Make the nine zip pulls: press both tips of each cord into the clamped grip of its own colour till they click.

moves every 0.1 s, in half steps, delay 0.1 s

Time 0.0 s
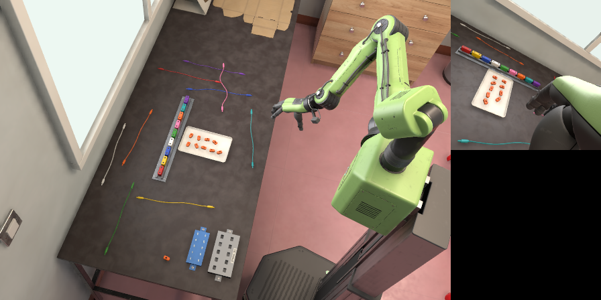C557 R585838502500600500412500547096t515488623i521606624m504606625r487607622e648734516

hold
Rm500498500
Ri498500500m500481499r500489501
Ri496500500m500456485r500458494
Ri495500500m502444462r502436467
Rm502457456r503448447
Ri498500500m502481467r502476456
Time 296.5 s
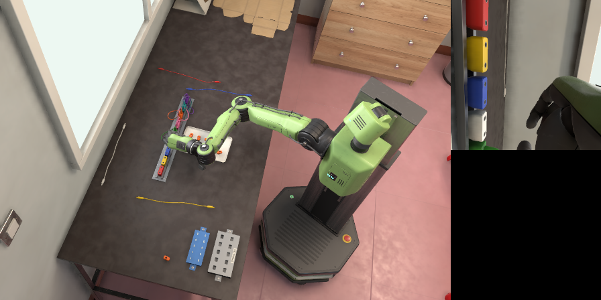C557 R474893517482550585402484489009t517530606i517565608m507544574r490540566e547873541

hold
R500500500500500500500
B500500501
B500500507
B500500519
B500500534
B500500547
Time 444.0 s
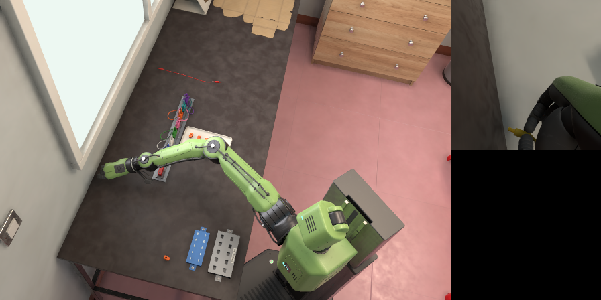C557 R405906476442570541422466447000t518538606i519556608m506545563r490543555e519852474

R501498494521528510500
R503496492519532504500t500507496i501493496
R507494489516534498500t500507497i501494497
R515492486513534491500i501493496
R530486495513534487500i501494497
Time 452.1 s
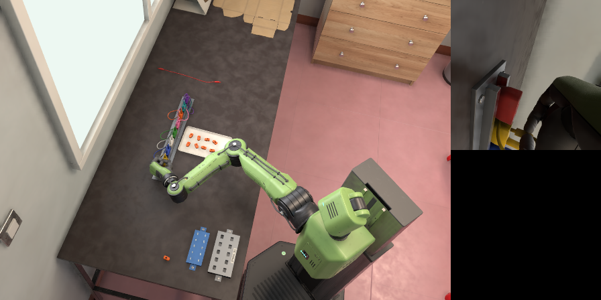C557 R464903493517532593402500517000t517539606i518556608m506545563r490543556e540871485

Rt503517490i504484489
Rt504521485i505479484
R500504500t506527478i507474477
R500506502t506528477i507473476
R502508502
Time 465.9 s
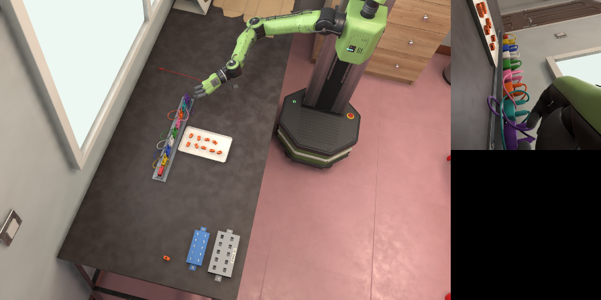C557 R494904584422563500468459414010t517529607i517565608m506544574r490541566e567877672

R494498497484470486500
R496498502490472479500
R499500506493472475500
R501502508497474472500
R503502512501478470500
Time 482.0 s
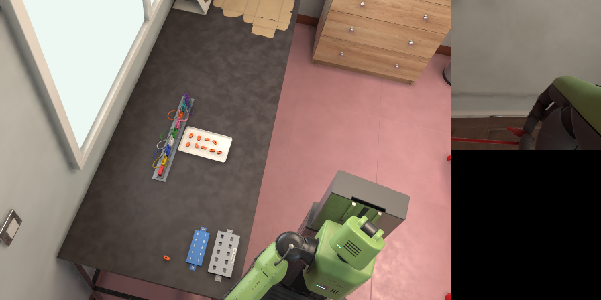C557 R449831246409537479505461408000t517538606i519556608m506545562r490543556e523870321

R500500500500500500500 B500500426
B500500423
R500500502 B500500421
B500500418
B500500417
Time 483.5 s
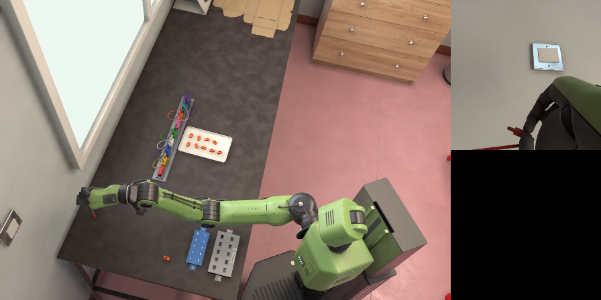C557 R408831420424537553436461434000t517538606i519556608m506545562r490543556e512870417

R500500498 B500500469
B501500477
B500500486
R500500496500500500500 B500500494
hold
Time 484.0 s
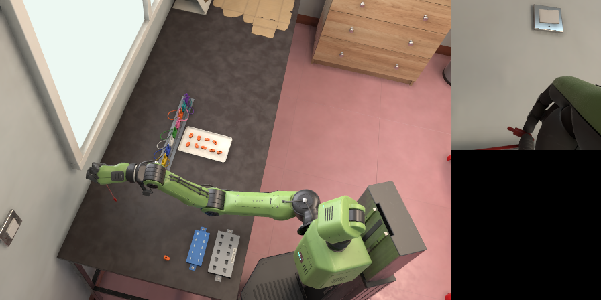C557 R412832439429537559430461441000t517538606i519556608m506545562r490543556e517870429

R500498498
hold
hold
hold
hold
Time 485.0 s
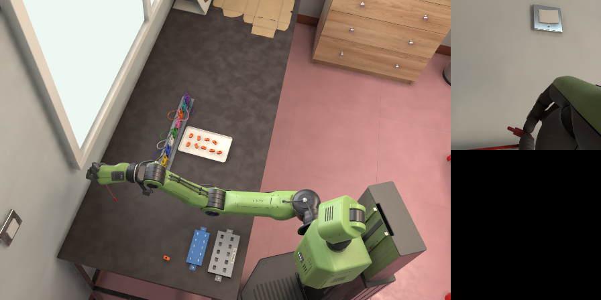C557 R412831439429537559430460440000t517538606i519556608m506545562r490543556e517869429

hold
hold
hold
hold
hold
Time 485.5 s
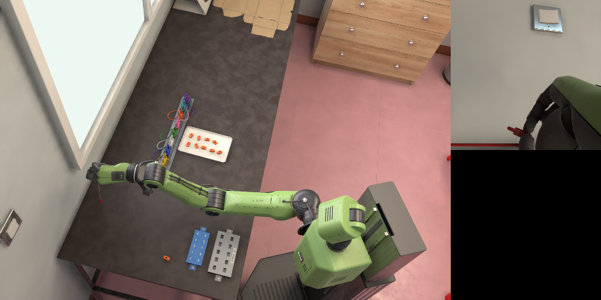C557 R412831439429537559430460440000t517538606i519556608m506545562r490543556e517869429

hold
hold
hold
hold
hold
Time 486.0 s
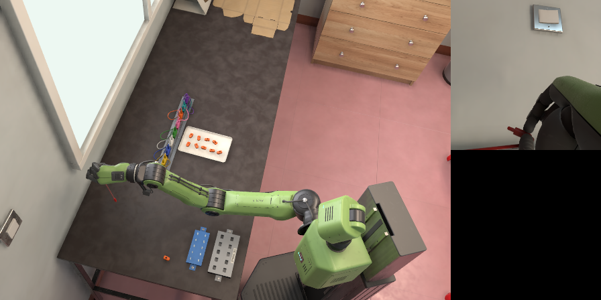C557 R412831439429537559430460440000t517538606i519556608m506545562r490543556e517869429

hold
hold
hold
hold
hold
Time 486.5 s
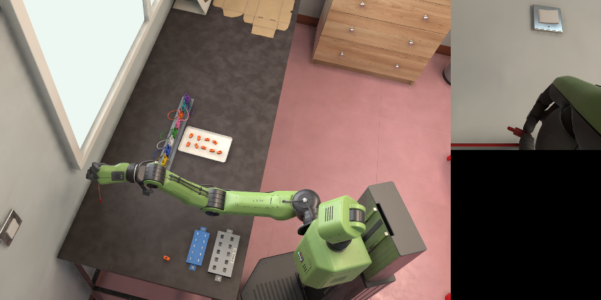C557 R412831439429537559430460440000t517538606i519556608m506545562r490543556e517869429

hold
hold
hold
hold
hold
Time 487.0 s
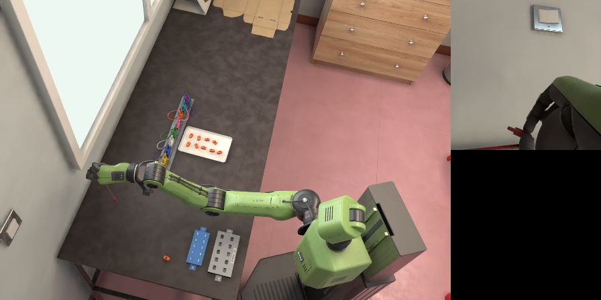C557 R412831439429537559430460440000t517538606i519556608m506545562r490543556e517869429

hold
hold
hold
hold
hold
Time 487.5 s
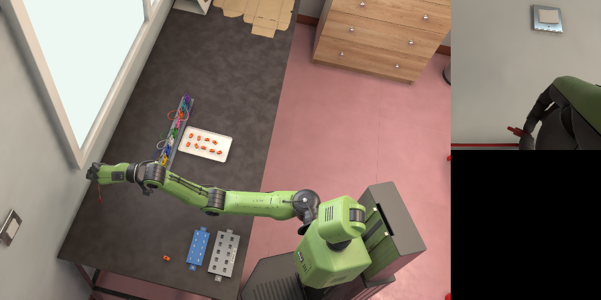C557 R412831439429537559430460440000t517538606i519556608m506545562r490543556e517869429

hold
hold
hold
hold
hold
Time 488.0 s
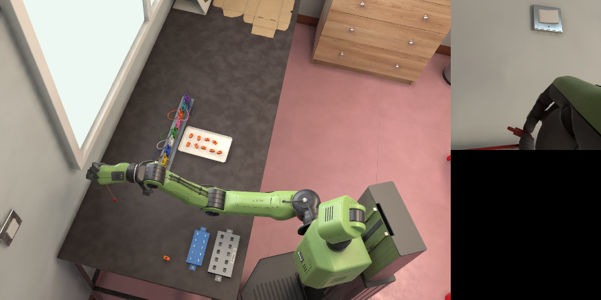C557 R412831439429537559430460440000t517538606i519556608m506545562r490543556e517869429

hold
hold
hold
hold
hold
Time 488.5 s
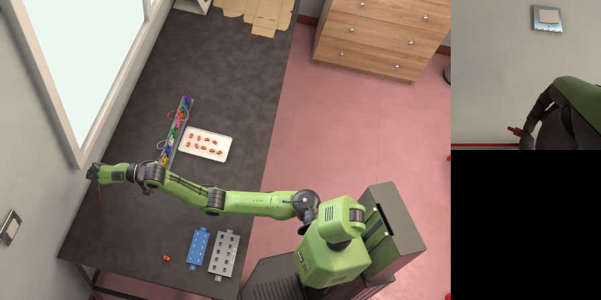C557 R412831439429537559430460440000t517538606i519556608m506545562r490543556e517869429

hold
hold
hold
hold
hold
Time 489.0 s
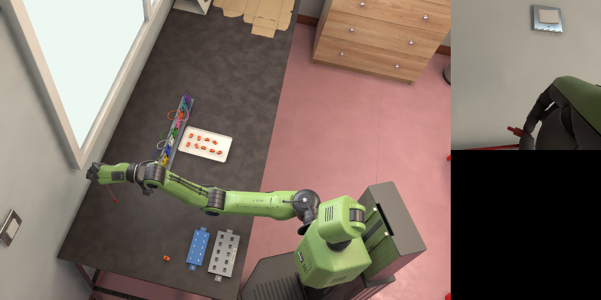C557 R412831439429537559430460440000t517538606i519556608m506545562r490543556e517869429

hold
hold
hold
hold
hold
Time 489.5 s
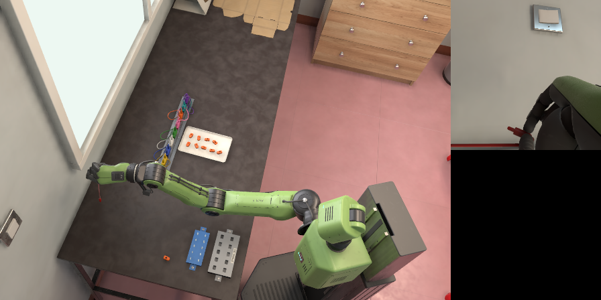C557 R412831439429537559430460440000t517538606i519556608m506545562r490543556e517869429

hold
hold
hold
hold
hold
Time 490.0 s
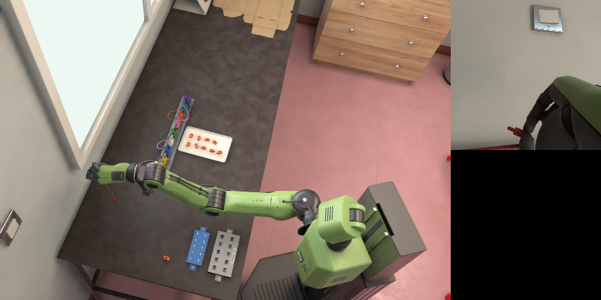C557 R412831439429537559430460440000t517538606i519556608m506545562r490543556e517869429

hold
hold
hold
hold
hold
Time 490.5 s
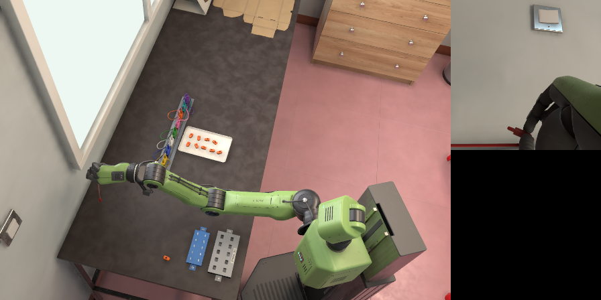C557 R412831439429537559430460440000t517538606i519556608m506545562r490543556e517869429

hold
hold
hold
hold
hold
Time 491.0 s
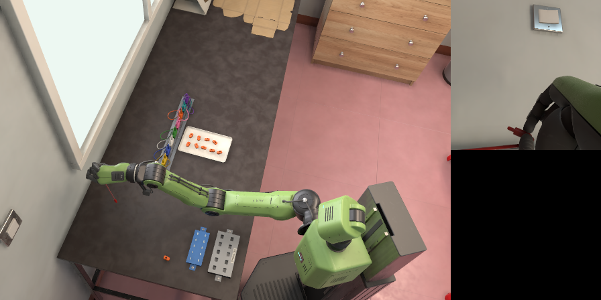C557 R412831439429537559430460440000t517538606i519556608m506545562r490543556e517869429

hold
hold
hold
hold
hold
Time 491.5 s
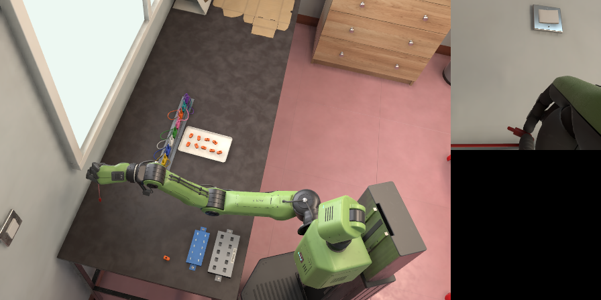C557 R412831439429537559430460440000t517538606i519556608m506545562r490543556e517869429

hold
hold
R500522500496500496500
R500548502489502493500
R501568506485504491500
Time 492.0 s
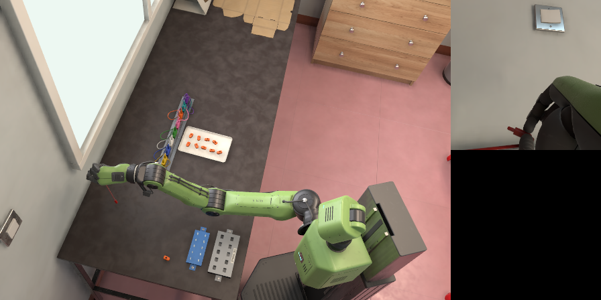C557 R412835439429540559429460442000t517538606i519556608m506545562r490543556e517870429

R507576513481506492500
R525574530479510490500
R545566548481516490500
R558554558483518492500t501508496i501492496
R563546564483520494500
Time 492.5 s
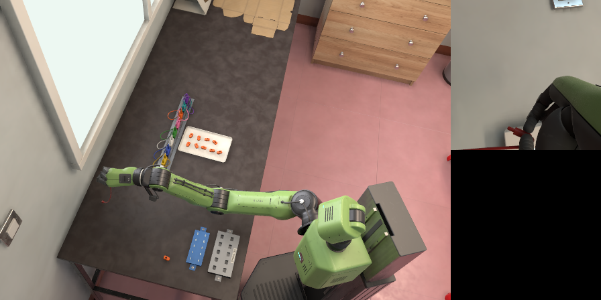C557 R420854447439555557421458456000t517538606i519556608m506545562r490543556e523881435

R565540568485522495500t501509495i501491495
R566534572490522499500t502511494i502489494
R566526576497518508500t502512493i503488493
R564522576506512517500t502514492i503487492
R559526562514500521500t502515490i503486490
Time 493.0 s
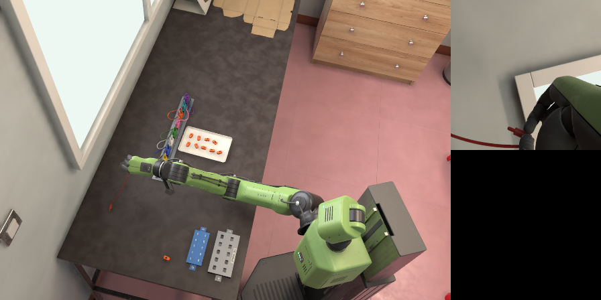C557 R438864466448559562416452475000t517538606i518556609m506545562r490543556e536891455

R553534547518486520500t502513492i503487492
R546542533522478514500t502509495i502491495
R539544528520472502500t502510494i502490494
R535544527519474492500t501509495i502491495
R533542525520478482500t501510494i501490494
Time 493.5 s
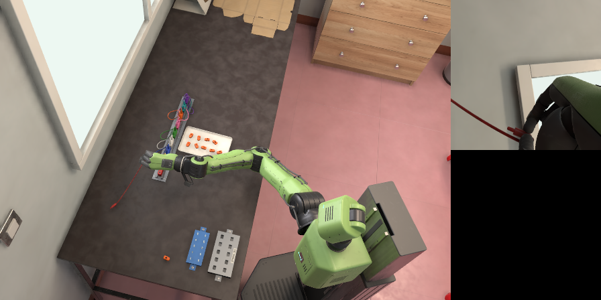C557 R450873477432541560428450453000t518538606i519556609m506545562r490543556e564884486

R531538523519484474500t502512493i502489493
R524534522521492470500t502513492i503487492
R520528518521502472500t502515491i503486491
R514528517523512473500i503485490
R512528515524518479500
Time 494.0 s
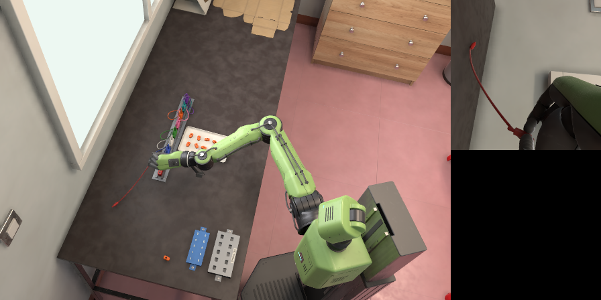C557 R457882483437545564423478440000t517538606i519556609m506545562r490543556e570847497

R511528511527520485500
R511528511527522491500
R513530511524520498500
R511538507516516498500
R507546505508512499500
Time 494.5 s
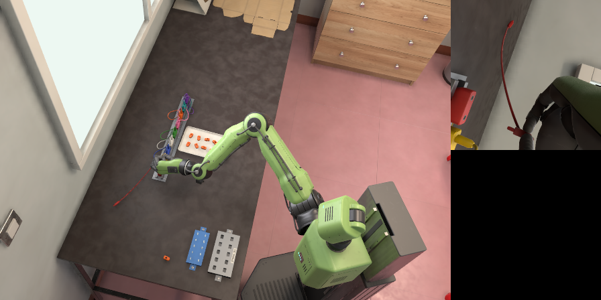C557 R460889487454533583412498452000t517539606i519556609m506545562r490543556e554824486

R502544504504508500500
R502536502
R502520502500502500500t502511494i502489493
Rt501507496i501493495
Ri501493496
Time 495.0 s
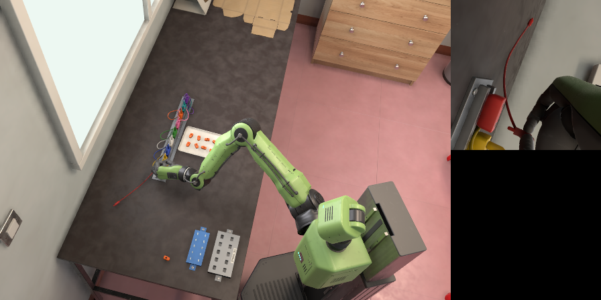C557 R461898487459531586410499457000t517538607i518556609m506545562r490543556e543823477

R500500500
hold
Rt502509495i502492495
R504504500t501510494i502490494
R506510501502502500500
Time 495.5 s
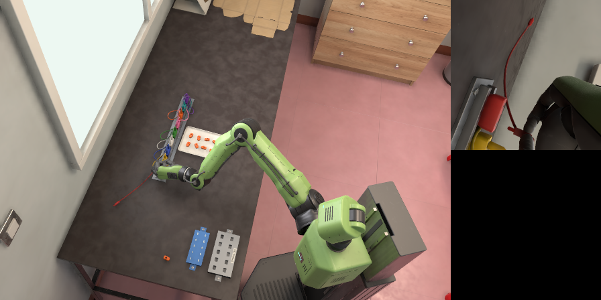C557 R461898487459531586410499457000t518538606i519556609m506545562r490543556e543823477

R504514502
R500516500
R500514498
R500510500
R500508500
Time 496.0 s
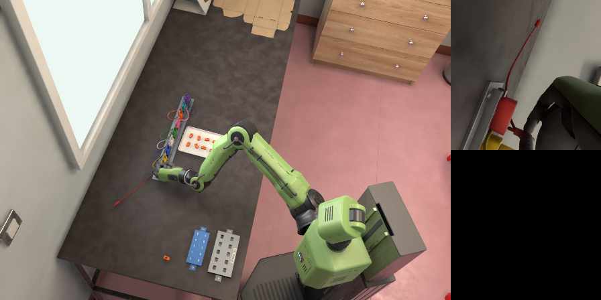C557 R462902487460530587409500458000t517538606i518556609m506545562r490543556e540824474

R500508500500500500500
Rt503513493i503488492
Rt503515492i503486491
Rt504516490i504484489
Rt504518488i504482487
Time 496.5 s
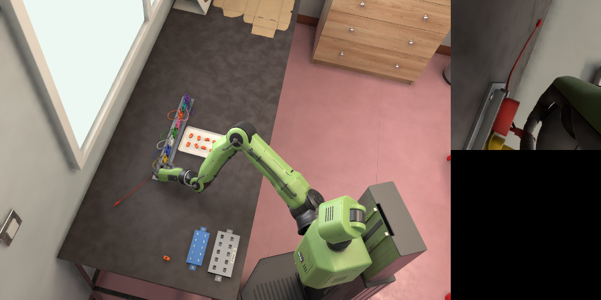C557 R462902488460530587409500458000t517539606i518556609m506545562r490543556e539824473

Rt505523484i506478483m500500501
R502506500t506528478i507474477
R504508500t506528477i507473476
R504510500i507473475
R504510498498500498500
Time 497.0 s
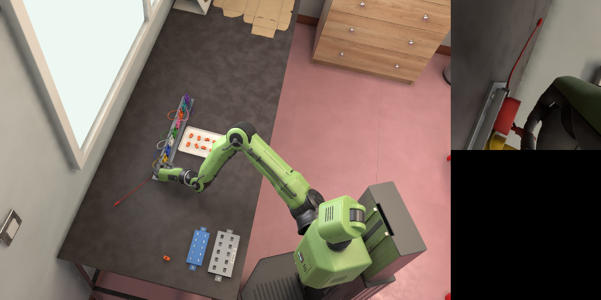C557 R462902488460530587409499459000t516540606i518556609m506545563r490543556e539825473

R504514500
R506516499500500498500
R506518499
R506520499500500498500
R506520499
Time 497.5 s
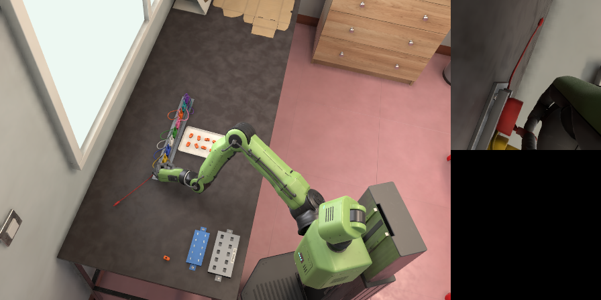C557 R462903488461529587409499459000t515541606i518558609m506545563r490543556e538825473

R508520499
R506520499
hold
hold
R504514502
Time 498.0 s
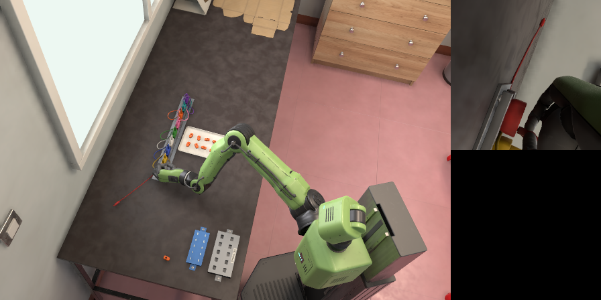C557 R462905488461530587409499460000t515542606i518558608m506545563r490543556e537826472

R504512500
hold
hold
R504506500
R504500500t506521484i506476483
Rt502508496i502490496
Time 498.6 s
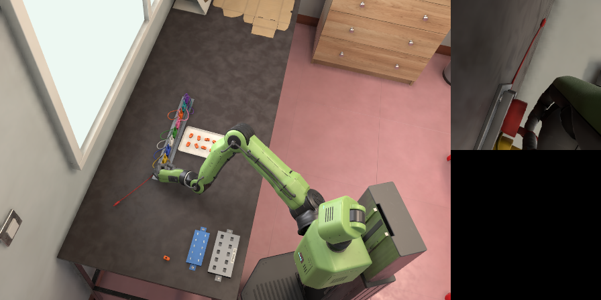C557 R462905488461530587409499459000t515542606i518558608m506545563r490543556e538826472

R504500500t500499500i500501500
Rt500498500i500502500
Rt499497499i499503499
Rt499495500i499503500
Rt501489501i499507499m500499505r500498504
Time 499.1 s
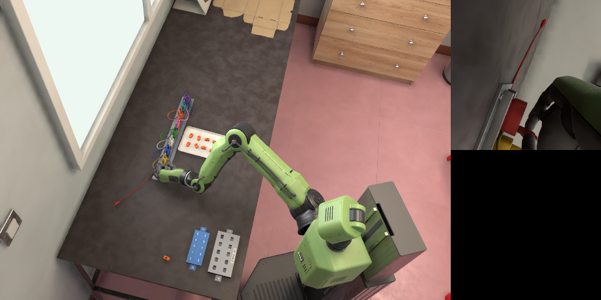C557 R463905488461530587409500459000t515539606i518561608m506545563r490543556e538825473

Rt502491502i499507499m500498507r500497506
Rt503494501i500504499m500498507r500497507
Rt502498500i500498500m500500506r500499506
Rm500500504r500500504
Rm500500503r500500503
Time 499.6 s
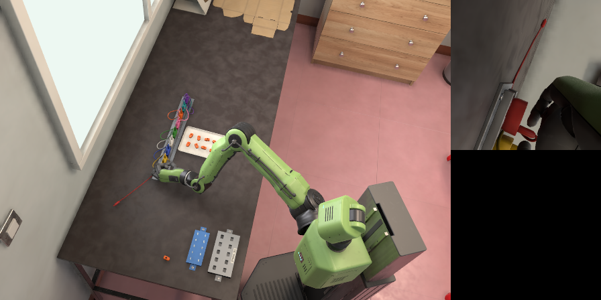C557 R463905488461530587409500459010t517530607i517566608m506544572r490540564e538825473

hold
hold
R507490485500498500500
R515480472500496500500
R519466474498498504500
R523458486497502506500
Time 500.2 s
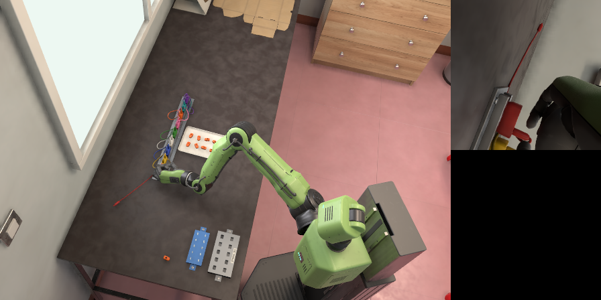C557 R464903485460530586409500458010t517529607i517565608m506543574r490540566e540824474

R531460505491510513500
R540468520486520520500
R545472526484524522500
R545472526484526522500
R543474526482526522500
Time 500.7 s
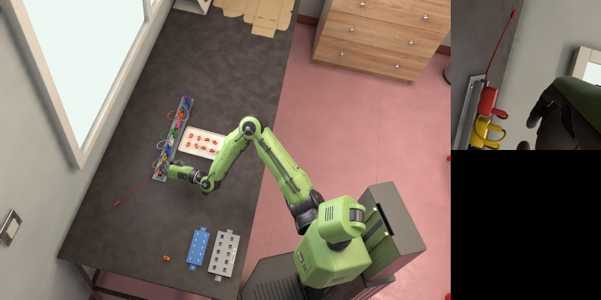C557 R474893487466534588406484470010t517529607i517565608m506543574r490540566e552826485

R539474526482526520500
R535476523480524520500
R526478519478524518500
R514480517476522517500
R501486512471518515500
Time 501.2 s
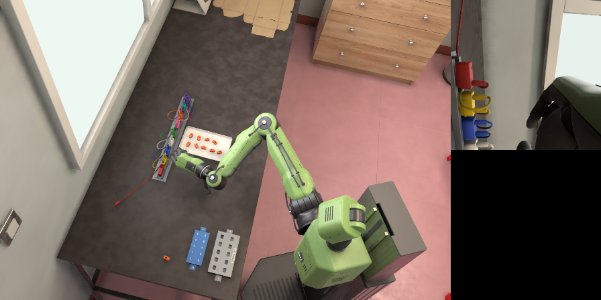C557 R484887493479545587407463497010t517529607i517565608m506543574r490540566e568842496

R486492505469516513500
R476496500469514511500
R463498496469512509500
R455498491467510509500
R446502483465510508500
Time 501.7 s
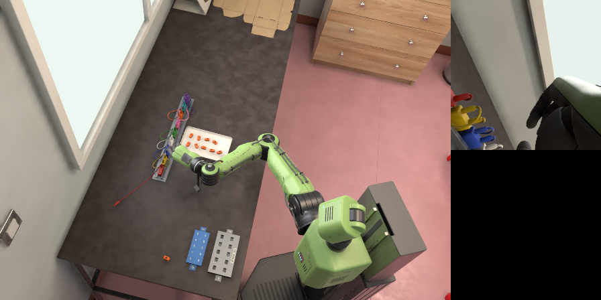C557 R480886493485567572413456523010t517529607i517565608m506543574r490540566e570875492

R442504480464510506500
R437506476464508504500
R435508475464508504500
R432510469464506504500
R432514463464506502500
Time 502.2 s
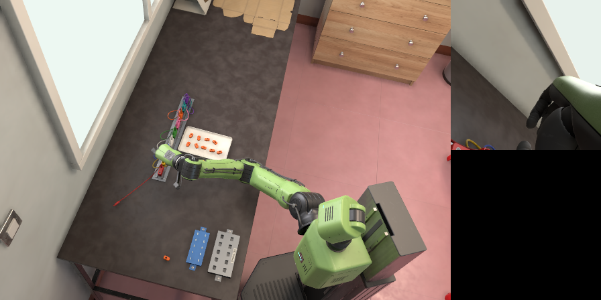C557 R463889486487588546418464545010t517529607i517565608m506543574r490540566e551891473

R429522453464506502500
R428530447464504504500
R428536441464506506500
R429538437465506508500
R431540435467506507500
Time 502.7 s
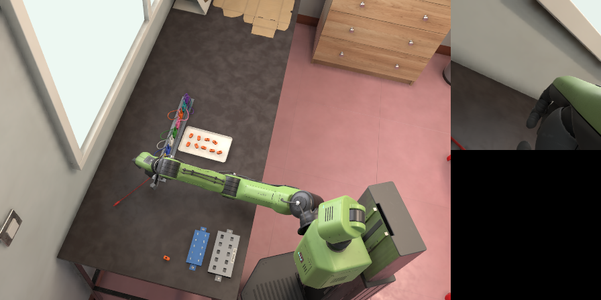C557 R444896472487598515422481559010t517529607i517565608m506543574r490540566e534889454

R433540433468506505500
R437540432470506505500
R441540436473508507500
R450536443477508506500
R461532454481506506500
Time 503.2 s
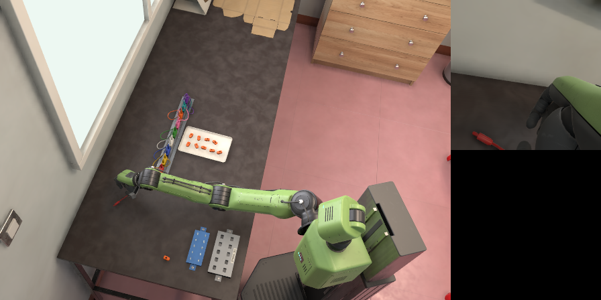C557 R426907453482598487426496567010t517529607i517565608m506543574r490540566e524882439

R479532472
R493532493
R500522500
R500508500
R500500500500500500500
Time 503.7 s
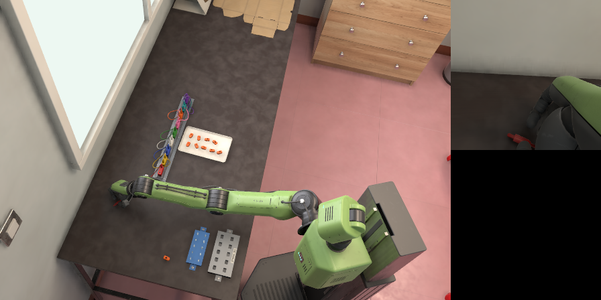C557 R420915446479595479428500569010t517529607i517565608m506543574r490540566e522880434

hold
hold
hold
hold
R500506502
R500512502
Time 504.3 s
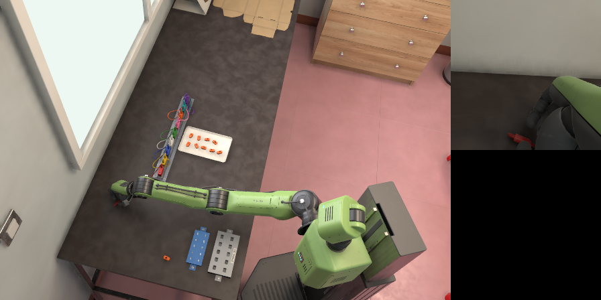C557 R420915446479595479428500569010t517529607i517565608m506543574r490540566e522880434

R500514502
R500512500t500503500i500497500
R502510498t500503498i500496498r500500499
R502510498t500502500i500497500r499500500
R500506500t501503498i501496498m500500499r500500499
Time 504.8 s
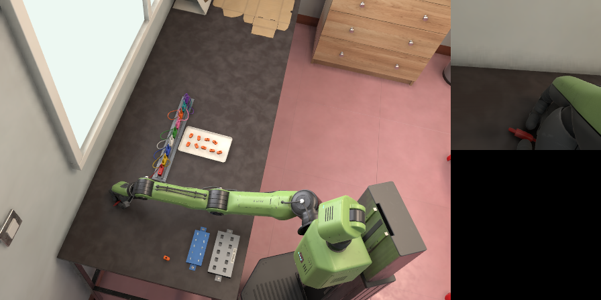C557 R421918447479595479428500569006t518532606i518562607m506543574r490540566e522881434

Rt501508497i502492496m500500497r500500497
Rt501511495i502489494
Rt501510496i502490496m500500497r500500497
Rt500510496i501491496m500500497r500500497
Rt500505498i501495498m500500497
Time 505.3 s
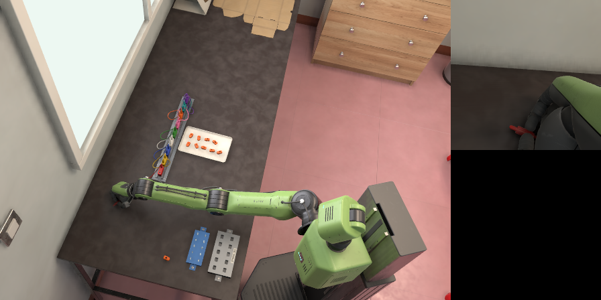C557 R420919447479595479428500569000t519538604i519557605m507543570r490540562e522881434

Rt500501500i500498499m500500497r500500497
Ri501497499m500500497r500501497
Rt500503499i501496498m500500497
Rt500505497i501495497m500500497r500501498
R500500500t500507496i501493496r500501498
